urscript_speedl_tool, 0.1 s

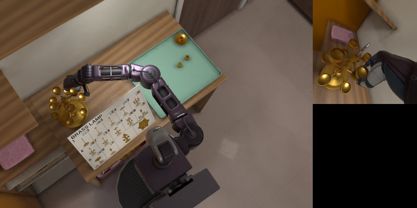R -309 1425 528, 0 100 -1, -100 0 2, 21, tips 12 16 105, 12 61 105, 5 38 53, -9 36 47, -18 35 43. Base. Camera 1688, 6 95 31, 100 -6 0

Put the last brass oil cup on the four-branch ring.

speedl(in_tool([0.009, -0.004, 0.020, 0.00, 0.00, 0.00]), a=5)
rq_move(235)
set_thumb([0.000, 0.000, 0.000])
set_index([0.000, 0.000, 0.000])
set_middle([0.000, 0.000, 0.000])
set_ring([0.000, 0.000, 0.000])
set_little([0.000, 0.000, 0.000])
set_base([0.000, 0.000, 0.00])
